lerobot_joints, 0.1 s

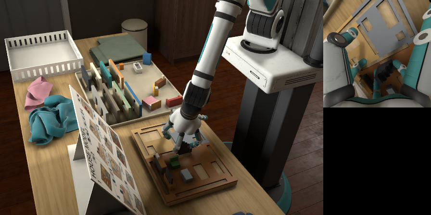R joints -31 39 111 -24 43 -39, 483 174 74, 0 -32 -95, 1 95 -32, 106, tips 0 -78 146, 119 -38 122, 32 42 146, -31 41 147, -35 -12 147. Torso joints 683. Base. Camera 920 954 867, -34 -73 -60, -92 40 3
{"j1.pos": -30.9, "j2.pos": 38.6, "j3.pos": 110.8, "j4.pos": -23.9, "j5.pos": 42.7, "j6.pos": -39.4, "grip.pos": 67, "thumb_x.pos": 0.0, "thumb_y.pos": -77.8, "thumb_z.pos": 146.4, "index_x.pos": 119.3, "index_y.pos": -38.5, "index_z.pos": 122.3, "middle_x.pos": 31.9, "middle_y.pos": 41.8, "middle_z.pos": 146.4, "ring_x.pos": -31.3, "ring_y.pos": 41.4, "ring_z.pos": 146.7, "little_x.pos": -35.4, "little_y.pos": -11.7, "little_z.pos": 147.0, "t1.pos": 682.9, "forward.pos": 0.0, "left.pos": 0.0, "turn_left.pos": 0.0}

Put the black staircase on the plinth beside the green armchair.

{"j1.pos": -30.9, "j2.pos": 38.7, "j3.pos": 111.0, "j4.pos": -23.8, "j5.pos": 41.8, "j6.pos": -39.9, "grip.pos": 65, "thumb_x.pos": 0.0, "thumb_y.pos": -77.9, "thumb_z.pos": 146.4, "index_x.pos": 119.5, "index_y.pos": -38.5, "index_z.pos": 122.2, "middle_x.pos": 29.4, "middle_y.pos": 41.0, "middle_z.pos": 146.2, "ring_x.pos": -28.8, "ring_y.pos": 40.4, "ring_z.pos": 146.4, "little_x.pos": -36.2, "little_y.pos": -11.2, "little_z.pos": 147.4, "t1.pos": 682.9, "forward.pos": 0.0, "left.pos": -0.1, "turn_left.pos": 0.0}
